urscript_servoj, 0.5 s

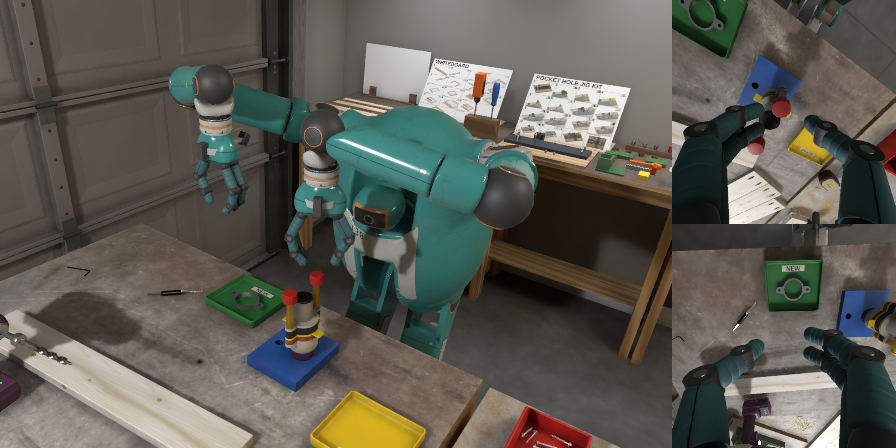R joints 104 73 -63 108 111 -103 -28, 414 -216 263, 0 -1 -100, -1 100 -1, 41, tips 0 -30 145, 12 29 146, -12 29 146. L joints 107 43 -64 99 -76 100 -161, 413 32 226, 0 0 -100, -46 89 0, 41, tips 0 30 146, 12 -29 147, -12 -29 147. Torso joints 472. Base. Camera 1101 511 721, -75 -48 -45, -56 83 4
servoj([1.8168, 1.2713, -1.1042, 1.8910, 1.9312, -1.7971, -0.4912]) # right
rq_move(172) # right
set_thumb([0.000, -0.030, 0.145]) # right
set_index([0.012, 0.029, 0.146]) # right
set_middle([-0.012, 0.029, 0.146]) # right
servoj([1.8635, 0.7446, -1.1216, 1.7349, -1.3281, 1.7518, -2.8069]) # left
rq_move(171) # left
set_thumb([0.000, 0.030, 0.146]) # left
set_index([0.012, -0.029, 0.147]) # left
set_middle([-0.012, -0.029, 0.147]) # left
set_torso([0.472])
set_base([0.000, 0.000, 0.0000])

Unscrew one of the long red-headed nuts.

rq_move(171) # right
servoj([1.8271, 0.7474, -1.1329, 1.7635, -1.3599, 1.7190, -2.7971]) # left
rq_move(193) # left
set_thumb([0.000, 0.025, 0.146]) # left
set_index([0.012, -0.024, 0.147]) # left
set_middle([-0.012, -0.024, 0.147]) # left
set_base([0.000, 0.000, -0.0001])
